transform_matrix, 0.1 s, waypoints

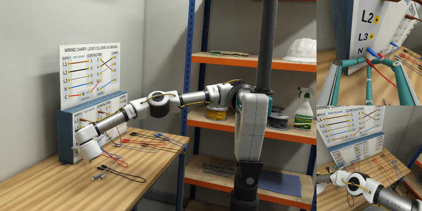R 776 -182 914, 39 -84 -37, -92 -34 -21, 17, tips 0 -20 200, 9 7 196, -11 6 197. Base. Camera 269 1229 1525, 10 -97 -24, -99 -11 5
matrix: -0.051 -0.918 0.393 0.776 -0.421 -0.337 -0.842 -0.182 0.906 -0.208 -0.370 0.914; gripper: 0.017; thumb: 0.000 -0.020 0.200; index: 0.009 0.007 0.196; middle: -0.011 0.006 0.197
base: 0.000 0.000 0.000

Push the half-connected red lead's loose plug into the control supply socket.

matrix: -0.056 -0.919 0.391 0.777 -0.417 -0.334 -0.845 -0.183 0.907 -0.210 -0.364 0.914; gripper: 0.002; thumb: 0.000 -0.020 0.199; index: -0.006 0.001 0.191; middle: 0.005 0.001 0.191
